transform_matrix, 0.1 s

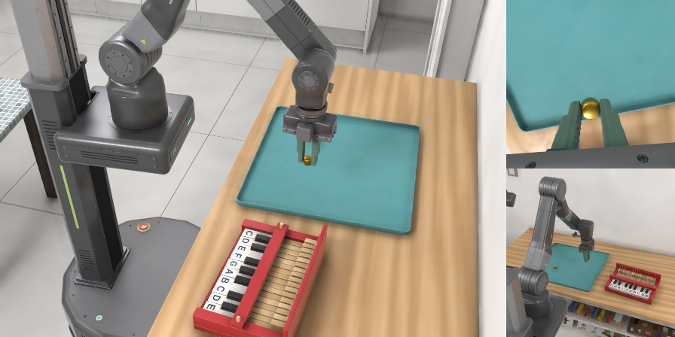R 513 -120 122, 0 1 -100, 98 -20 0, 20. Base. Camera 610 -1197 965, -16 76 -63, 98 20 -1
matrix: 0.198 0.980 0.003 0.513 0.980 -0.198 0.007 -0.120 0.007 0.002 -1.000 0.122; gripper: 0.020
base: 0.000 0.000 0.000

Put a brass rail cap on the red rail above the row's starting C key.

matrix: 0.182 0.983 -0.001 0.504 0.983 -0.182 0.003 -0.172 0.002 -0.002 -1.000 0.118; gripper: 0.000
